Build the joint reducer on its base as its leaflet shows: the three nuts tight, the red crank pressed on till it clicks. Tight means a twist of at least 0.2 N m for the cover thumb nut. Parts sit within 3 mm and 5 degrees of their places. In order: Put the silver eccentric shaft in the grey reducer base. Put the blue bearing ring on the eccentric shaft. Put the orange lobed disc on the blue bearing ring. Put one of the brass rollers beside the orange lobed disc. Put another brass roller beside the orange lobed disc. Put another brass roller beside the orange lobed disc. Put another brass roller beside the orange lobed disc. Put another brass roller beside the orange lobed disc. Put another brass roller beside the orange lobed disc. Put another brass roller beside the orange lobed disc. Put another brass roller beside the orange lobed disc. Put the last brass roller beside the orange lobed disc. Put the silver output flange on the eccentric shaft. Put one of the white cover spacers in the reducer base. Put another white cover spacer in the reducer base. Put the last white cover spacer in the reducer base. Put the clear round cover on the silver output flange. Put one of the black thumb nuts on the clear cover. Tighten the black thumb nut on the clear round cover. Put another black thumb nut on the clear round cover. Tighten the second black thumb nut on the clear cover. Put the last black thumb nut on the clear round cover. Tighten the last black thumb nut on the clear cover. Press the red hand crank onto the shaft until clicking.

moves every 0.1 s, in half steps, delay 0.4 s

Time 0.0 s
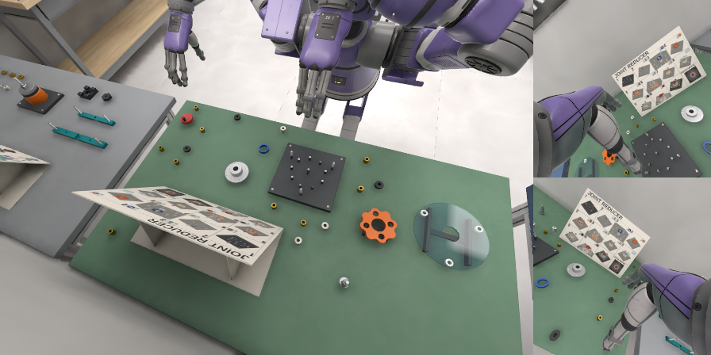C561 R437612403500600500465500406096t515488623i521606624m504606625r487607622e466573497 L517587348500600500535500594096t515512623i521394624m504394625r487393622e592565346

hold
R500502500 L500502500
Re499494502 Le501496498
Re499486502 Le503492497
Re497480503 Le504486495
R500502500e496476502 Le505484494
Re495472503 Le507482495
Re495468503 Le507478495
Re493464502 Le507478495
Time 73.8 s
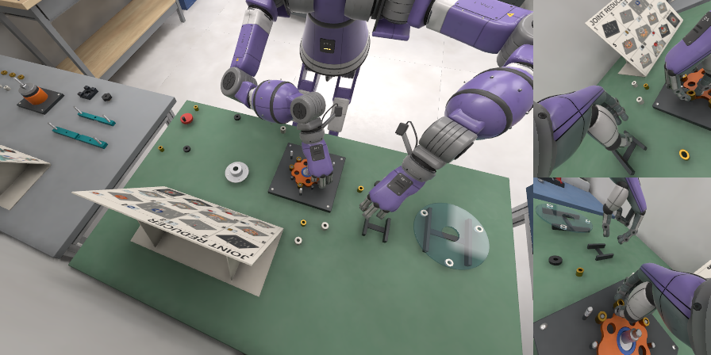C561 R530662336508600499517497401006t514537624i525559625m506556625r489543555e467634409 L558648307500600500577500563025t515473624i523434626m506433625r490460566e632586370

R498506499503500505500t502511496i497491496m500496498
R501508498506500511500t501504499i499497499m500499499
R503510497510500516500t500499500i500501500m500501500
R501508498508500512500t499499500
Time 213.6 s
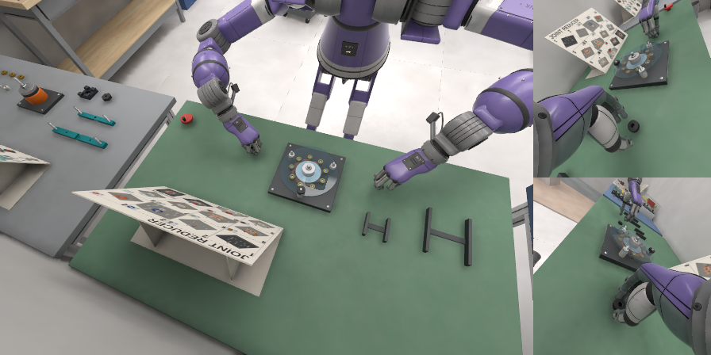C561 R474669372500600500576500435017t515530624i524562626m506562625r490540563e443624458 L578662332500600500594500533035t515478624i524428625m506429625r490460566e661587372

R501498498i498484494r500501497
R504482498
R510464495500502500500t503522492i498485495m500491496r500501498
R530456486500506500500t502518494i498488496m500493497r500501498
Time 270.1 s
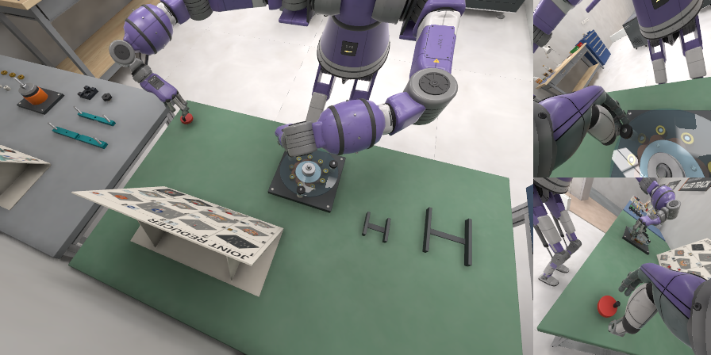C561 R406655408500600500586499449059t515510624i524584625m507583626r490540566e436594464 L508659360500600501528501404000t503448615i522443625m506444624r490457555e581603353

Lt509524505i500491500m501487500r500501505
Lt513523505m501485500r500501505
Lt511512502i500496500m502491500r500501505
Lt505500501m501498501r500501505
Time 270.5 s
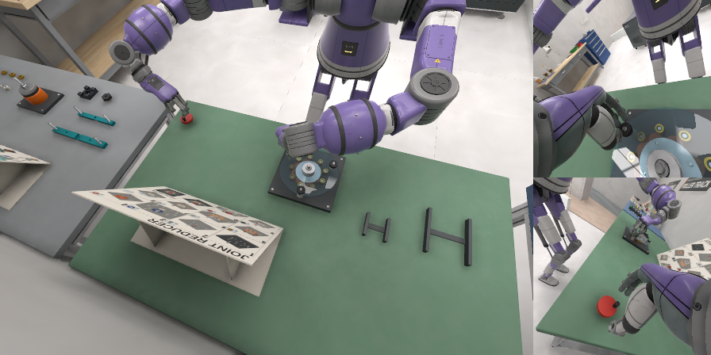C561 R406655408500600500586500449059t515510624i524584625m507583626r490540566e436594464 L508658359499600500528500404010t502462619i524435625m504439625r490457555e581602352

Lt501495500m501502501r500501504
Lr500501503
Lr500501502
hold
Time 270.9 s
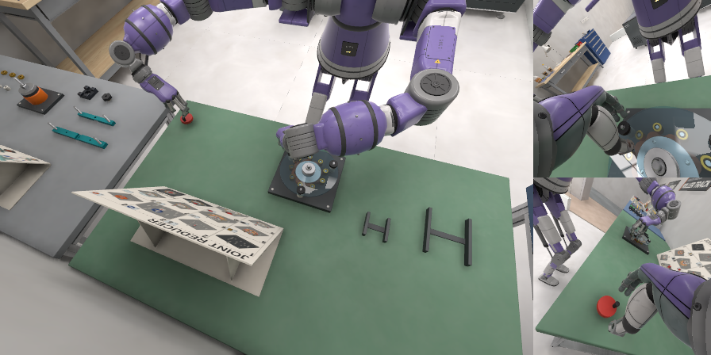C561 R406655408500600500586500449059t515510624i524584625m507583626r490540566e436594464 L509659359500600500528500404043t514484624i524427625m505425625r490458561e582602352

hold
L500498500
L500492500
L500476500500498500500
L501462496500494500500
L502460486499480502500t500499500i500501500
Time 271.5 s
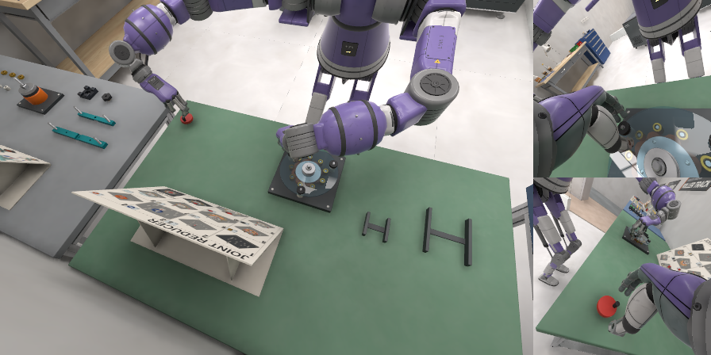C561 R406655408500600500586500449059t515510624i524584625m507583626r490540566e436594464 L509659359500600500528500404038t515480624i524427625m506427625r490460566e581602352

L504468474500464500500e539478489
L506480466500452500500e543482487
L506490463500446500500e549492489
L507498461500442500500e553494491
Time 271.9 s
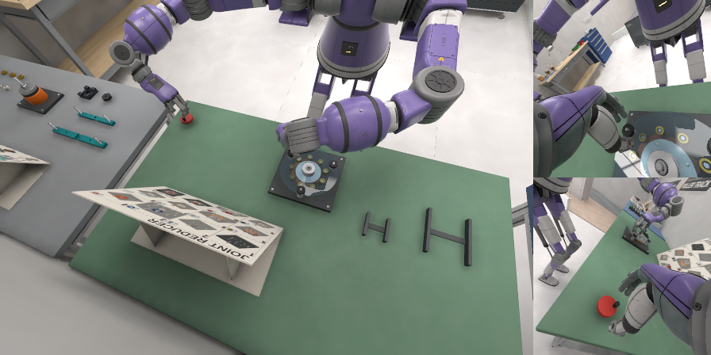C561 R406655408500600500586500449059t515510624i524584625m507583626r490540566e436594464 L509654358500600500530500405038t515480624i524427625m506427625r490460566e582600352

L507500458502440501500e552490492
L507500458500442503500
L507498458499440502500
L507500461500442500500
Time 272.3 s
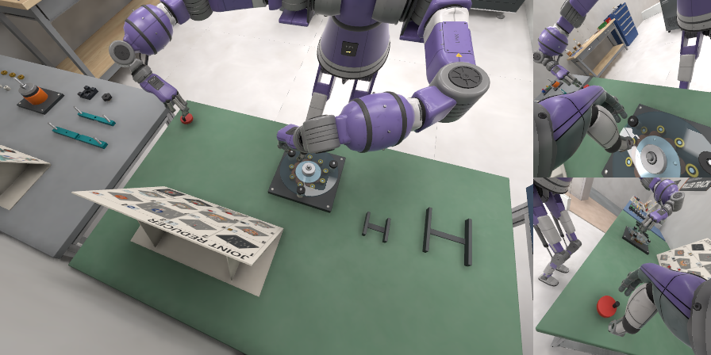C561 R406655408500600500586500449059t515510624i524584625m507583626r490540566e436594464 L510650351501600500564499423036t515479624i524428625m506427625r490460566e591597349

L506500460500442500500
L506500460500442500500e527470499
L507500461500442500500e518464500
L507502461499442502500e517466502
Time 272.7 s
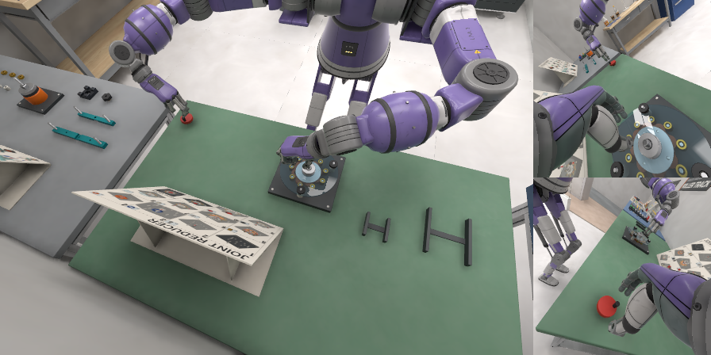C561 R406655408500600500586500449059t515510624i524584625m507583626r490540566e436594464 L511650342500600500591500457036t515479624i524428625m506427625r490460566e601595348

L506504463499444502500e509468502
L505510467500452500500
L504514471500460500500
L504526480500470500500
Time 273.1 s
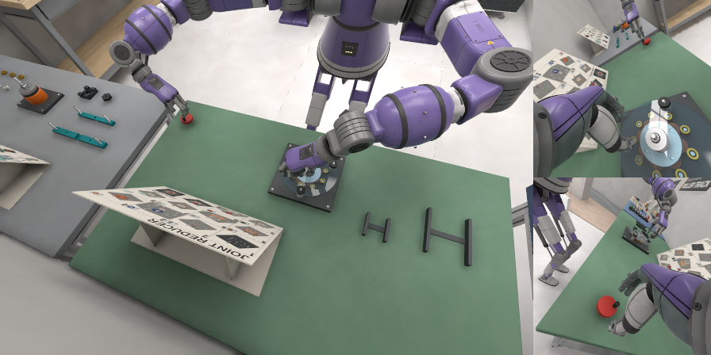C561 R406655408500600500586500449059t515510624i524584625m507583626r490540566e436594464 L513650335501600500600499494036t515479624i524428625m506427625r490460566e607589348

L502530489500480500500
L501532496
L501528498t500498500i500502500m500503500
L500518500t500496499m500503499
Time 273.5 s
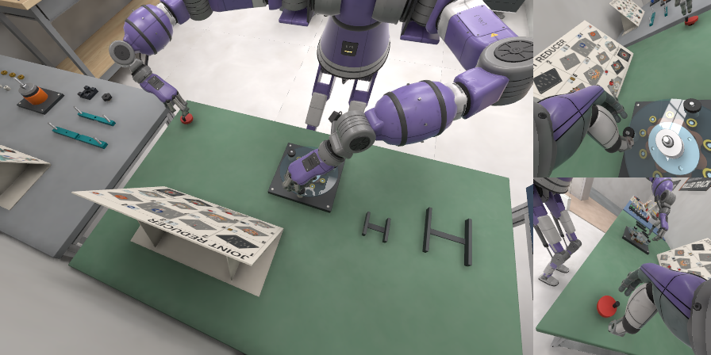C561 R406655408500600500586500449059t515510624i524584625m507583626r490540566e436594464 L514652327500600500596500530036t515479624i524428625m506427625r490460566e608584348

L500508500t501486497i499507499m500507498r500500498
Lt500497500i500504500m500504500r500500501
L500502500t499499501i500504500m500504501r500500501
Lt499506501i501503500m500503501r500500501
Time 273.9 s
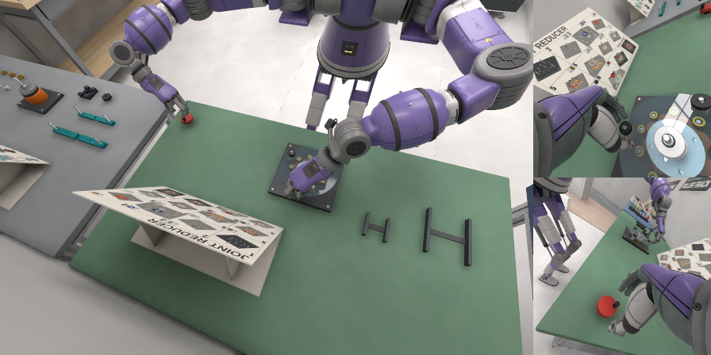C561 R406655408500600500586500449059t515510624i524584625m507583626r490540566e436594464 L514658326500600500592500538034t515478624i524429625m506429625r490460566e607587348

Li500504500m500505500
Li500504500m500505500
L500500500t500498500i499500500m500501500
Lt501484497i499506498m500506497r500500498
Lt503472492i498512496m500512494r500500497
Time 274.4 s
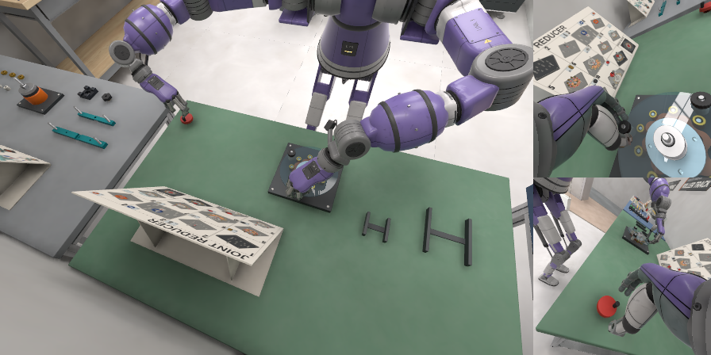C561 R406655408500600500586500449059t515510624i524584625m507583626r490540566e436594464 L514659326500600500593500538024t515473624i523434625m506434625r490460566e606588348

Lt504468487i498516494m499516492r500500497
Lt504471488r500500497
L500500500500508500500t504470487i498518493m499517492r500500497
L500500500500516500500i497518494r500500497e500498500
L500498500500528500500r500500497
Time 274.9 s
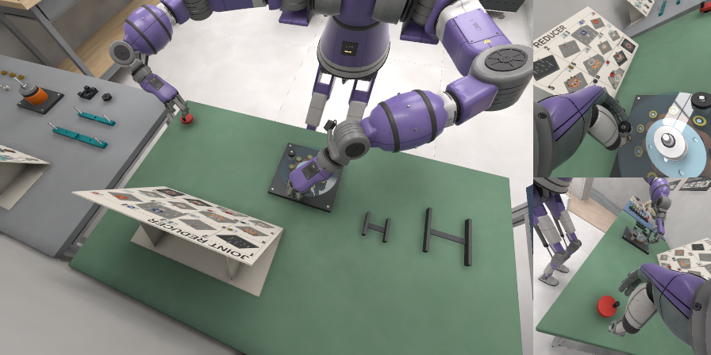C561 R406655408500600500586500449059t515510624i524584625m507583626r490540566e436594464 L514659326500600500593500538019t515471623i523437625m506437625r490460565e606588348

L500498503500540500500r500499497
L500500503500548500500
L500500503500550500500
L500500506500550500500i498520492m500514493r500499498
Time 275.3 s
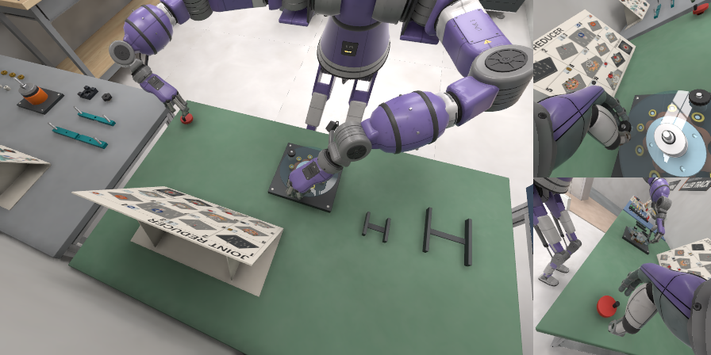C561 R406655408500600500586500449059t515510624i524584625m507583626r490540566e436594464 L514659325500600500595500532016t515469623i524437625m506439625r490460561e606588348

L500500506500550500500t498471487m500512494
L502500507501550498500
L503500508501554498500t494471487m499511495r499499499
L503500508500556497500t492471488m500510495e448510505
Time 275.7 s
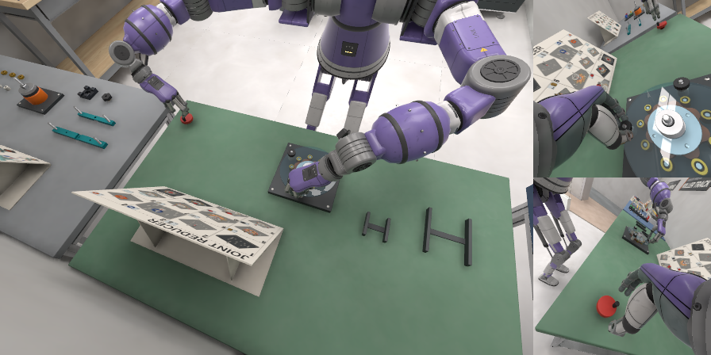C561 R406655408500600500586500449059t515510624i524584625m507583626r490540566e436594464 L514659325500600500600500502015t519469623i522436626m506441624r490459558e606594348

L503500508500556497500e441504507
L502500507500558497500t488473488i498522492e431504512
L502500510500556497500t485474488i499521492
L505500510500538497500t483474488i499520493m501507495
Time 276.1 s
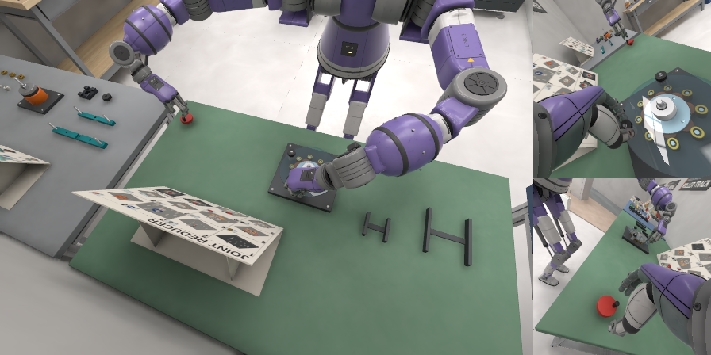C561 R406655408500600500586500449059t515510624i524584625m507583626r490540566e436594464 L514659325499600500594501466013t524467623i522435625m505443624r490458556e600600349

L506500511t481474487
hold
Li498521492m501505496
L506500511501502496500t488479492i499516495m501504497
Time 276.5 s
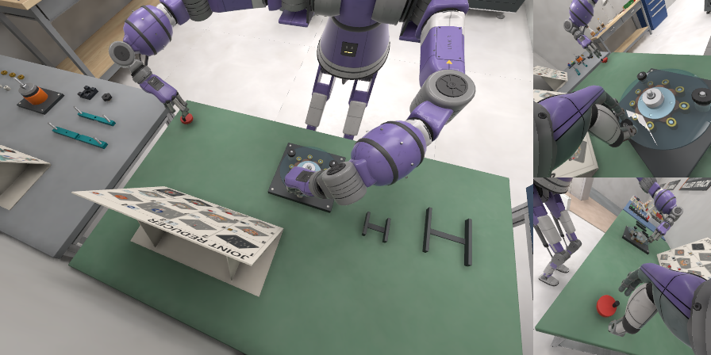C561 R406655408500600500586500449059t515510624i524584625m507583626r490540566e436594464 L513659324499600500575501434010t528465622i522435625m505445624r489457556e586602351

L505500510501488496500t494493498i500506499m500502499
R503500503 L506500508500476497500t500501500i500499500m500499500
R515510505 L506500508500472497500t500501500i499498500
R523524507 L506498508500474497500t500501500i499498500m500498500
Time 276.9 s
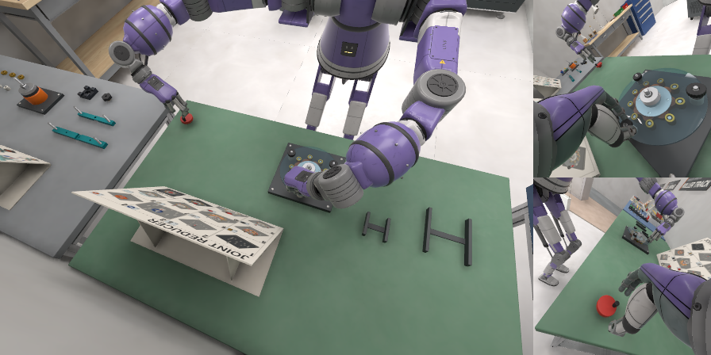C561 R406655408500600500586500449059t515510624i524584625m507583626r490540566e436594464 L513659324498600500571501430010t528465622i523435625m505445624r489457556e584602352

R516538506 L503498508501480498500t500502500i500498500m500498500
R506544502t500504500i500497500m500497500 L503492508501486498500t498506500i500494500m500492500r500501502
R502544501t500506500i500495500m500495500 L505476507t493510501i501492500m501483500r500501505e514480496
R500538503i500495500m500495500 L511458509500496500500t490509502i501495500m502482500r501503506e522470493
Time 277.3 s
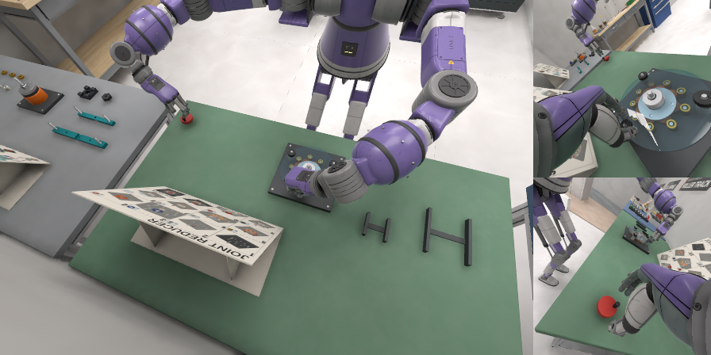C561 R407656408500600500586500449059t515510624i524584625m507583626r490540566e436594465 L513659325499600500581501442014t528468623i523433626m504444624r489457556e590602350

R499520502t500505500i500495500m500495500 L532446509500492500500t491506501i501499500m502489500r501502507
Rt500504500i500495500m500494500 L555446516500486500500t494503501m502498501
R501500498t500504500i500495500m500494500 L577446521500478500500m501502501r500500504
Rt500499500i500495500m500494500 L590450528501474498500t498500500i500501500m500503500
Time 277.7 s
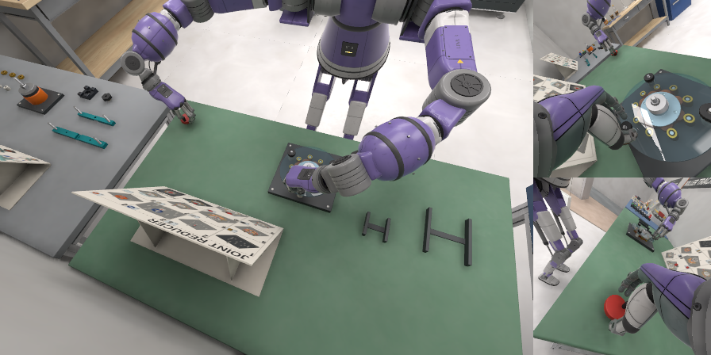C561 R409665408501600500586500449054t515512624i524581625m507581626r490540566e436596465 L514657326500600500587500451027t526473623i523428626m504435625r489458558e595600349

Rt500507499i500497500m500497499 L597452531501474498500e621462523
Rt502522496i499492499m499492497r500500497 L597456531500472500500t499500500e617466533
Rt503535490i498487497m499487495 L597456531502472501500e615470544
Rt503536489i498484496m499484494r500500497 L599456533503472500500
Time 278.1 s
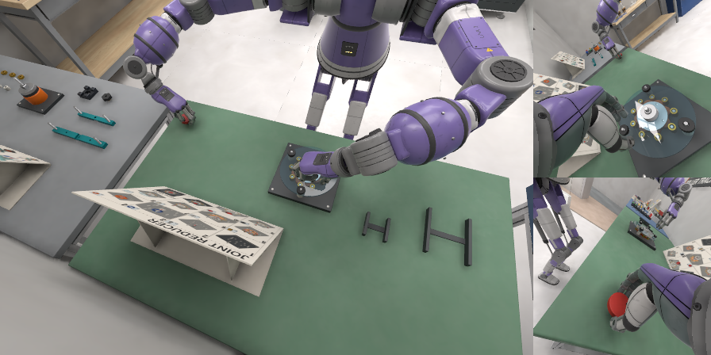C561 R409668408501600500586499449045t515516625i524576625m506576626r490540566e436597464 L522647328500600499590500457038t517479624i524427626m506425625r490460564e611593348

Rt503536488i498481495m500481493r500500497 L602456532503472500500
Rt503535489i498480495 L596460530501474498500
Rr500500497 L584462525501478498500
Rr500500497 L571468522501480498500
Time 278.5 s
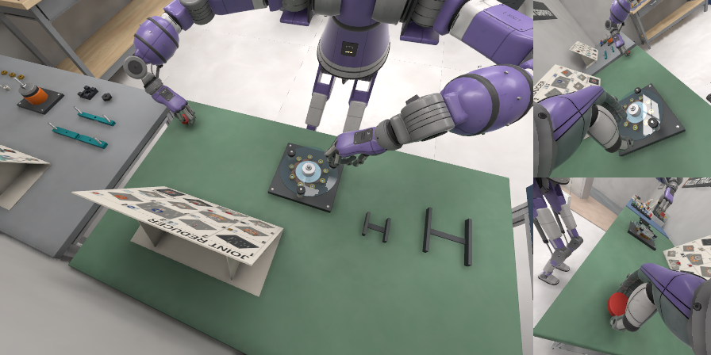C561 R409668409501600500586499449041t515518624i524574626m506574625r490540564e436597464 L542637335500600499597500477037t516479624i524427626m506427625r490460566e637586355

L557476517501484498500
Rt503536488i498481495r500501497 L541482511501488498500
L522490506
hold
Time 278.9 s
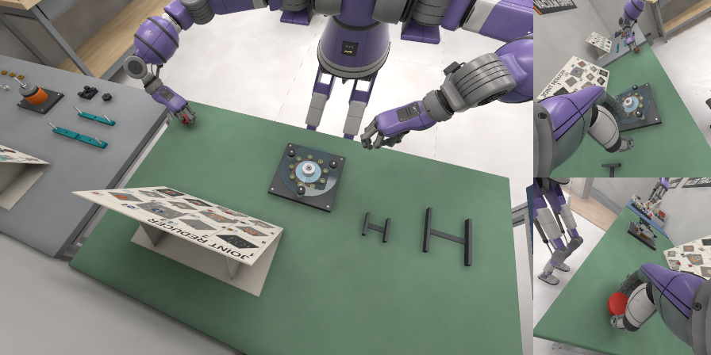C561 R409668409500600500586499449040t515519624i524574626m506573625r490540561e436597464 L565627342499600499600501499037t515479625i524427626m506427625r490460566e657584369

Rm499482494r500501499
hold
R500496500
R505480497500502500500
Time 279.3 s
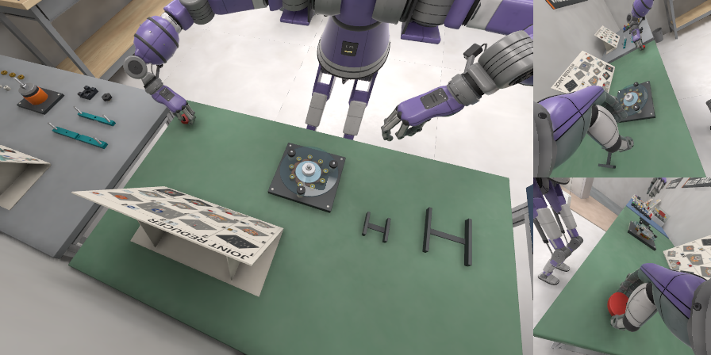C561 R409668409500600500586500449040t515519624i524574625m506573625r490541557e436597464 L574623345500600500600500508037t515479625i524427626m506427625r490460566e664585376

R514464493500506500500
R533460481500516500500
R552464471500526500500
R565472461500532500500
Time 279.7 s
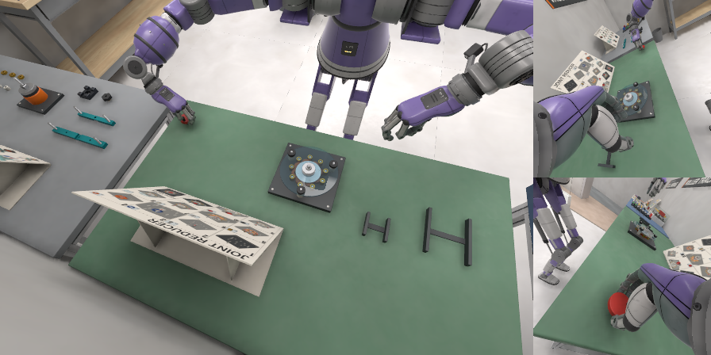C561 R409668408500600500586500449040t515519624i524574625m505573625r490542556e436597464 L574623345500600500600500508037t515479625i524427626m506427625r490460566e664584376

R571480458500536500500
R576486455498536499500
R576488455498536499500
R578488456498538499500
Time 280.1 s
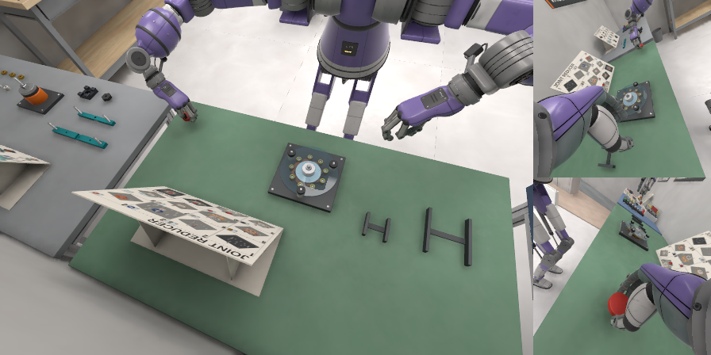C561 R416660405500600500580500440040t515519624i524574625m505573625r490542556e437594472 L574623345500600500600500507037t515479625i524427626m506427625r490460566e664584376

R578488456498538499500
R575488456498538499500
R576488455500538500500
R576488455500538500500
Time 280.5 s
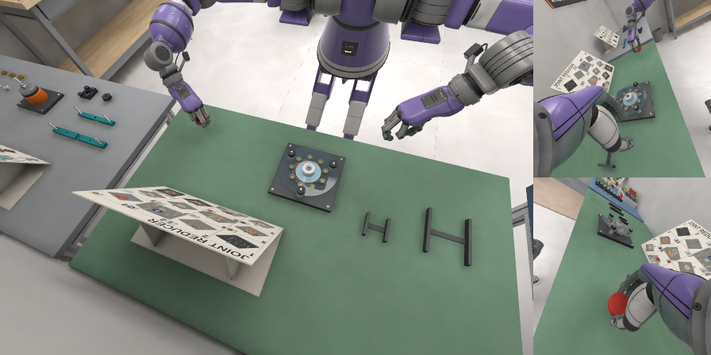C561 R431657395500600500562500421040t515519624i524574625m505573625r490542556e438592479 L574623345500600500600500507037t515479625i524427626m506427625r490460566e664584376

R576488455498538499500
R576488455498538499500
R578488456498538499500e490498441
R576488455498538499500
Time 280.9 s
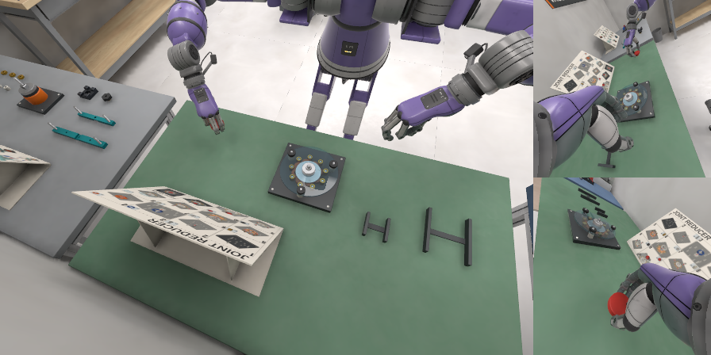C561 R448654386499600500538501407040t515519624i524574625m505573625r490542556e439592480 L574623345500600500600500507037t515479625i524427626m506427625r490460566e664584376

R575486454500538500500
R576490455501538498500
R575488456498538499500
R578488456498538499500
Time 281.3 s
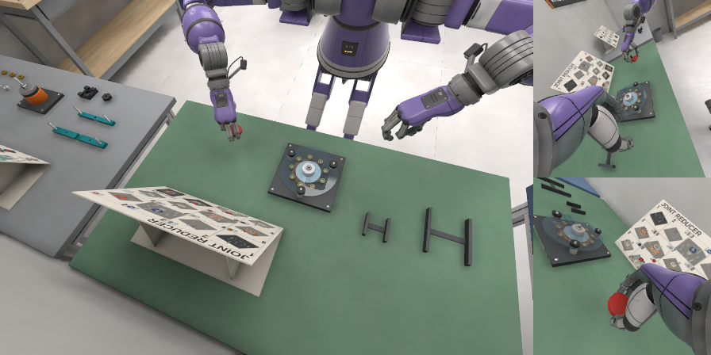C561 R464652377500600500511500401040t515519624i524574625m505573625r490542556e437593471 L574623345500600500600500507037t515479625i524427626m506427625r490460566e664584376

R576488455500538500500e529502375
R576488455500538500500e539494372
R577488453500538500500
R576488455500538500500
